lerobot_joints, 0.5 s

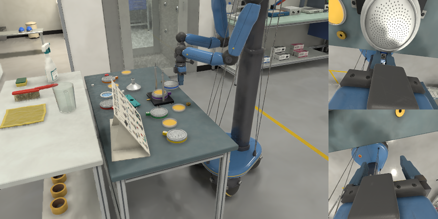R joints 9 -21 126 0 -105 -9, 300 -250 133, 1 0 -100, 1 -100 0, 93. L joints -44 9 90 0 -99 41, 377 -67 97, 0 1 -100, -5 -100 -1, 17. Torso joints 779. Base. Camera 1031 1500 822, -28 -83 -48, -94 33 -2
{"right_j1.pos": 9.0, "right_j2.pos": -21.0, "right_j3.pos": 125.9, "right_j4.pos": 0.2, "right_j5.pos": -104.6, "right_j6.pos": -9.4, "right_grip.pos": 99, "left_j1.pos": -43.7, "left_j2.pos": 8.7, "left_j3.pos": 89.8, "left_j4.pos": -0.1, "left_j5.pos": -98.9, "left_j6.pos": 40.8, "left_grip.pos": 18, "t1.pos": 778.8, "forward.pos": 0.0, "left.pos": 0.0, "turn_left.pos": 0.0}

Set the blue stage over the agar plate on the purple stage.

{"right_j1.pos": 9.1, "right_j2.pos": -21.1, "right_j3.pos": 126.0, "right_j4.pos": 0.2, "right_j5.pos": -104.6, "right_j6.pos": -9.5, "right_grip.pos": 99, "left_j1.pos": -38.0, "left_j2.pos": 17.7, "left_j3.pos": 76.6, "left_j4.pos": -0.3, "left_j5.pos": -94.2, "left_j6.pos": 38.4, "left_grip.pos": 0, "t1.pos": 778.8, "forward.pos": 0.1, "left.pos": 0.0, "turn_left.pos": 0.0}
